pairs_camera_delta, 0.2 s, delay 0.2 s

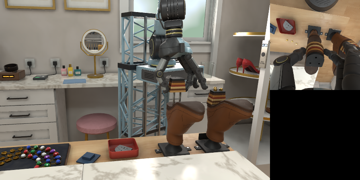R 152 -13 800, 6 99 11, 97 -9 24, 55, tips 0 -41 176, 30 98 175, 0 37 178, -30 99 175. Camera 436, 1 -97 -24

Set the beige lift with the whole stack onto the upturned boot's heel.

position x=+0 y=+11 z=+3 grip=-15 thumb thumb_x=+0 thumb_y=+10 thumb_z=-2 index index_x=+0 index_y=+0 index_z=+0 middle middle_x=+0 middle_y=-16 middle_z=-3 ring ring_x=+0 ring_y=+0 ring_z=+0
